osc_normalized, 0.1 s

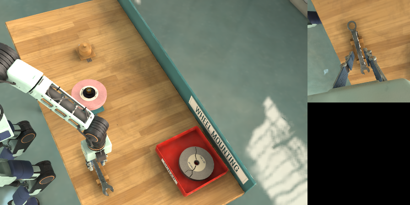R 328 -412 61, -2 0 -100, 100 -7 -1, 37. Camera 108 -882 1324, 38 40 -83, 84 -53 13

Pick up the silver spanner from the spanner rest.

[0.004, 0.001, -0.050, 0.000, 0.000, 0.000, 0.46]
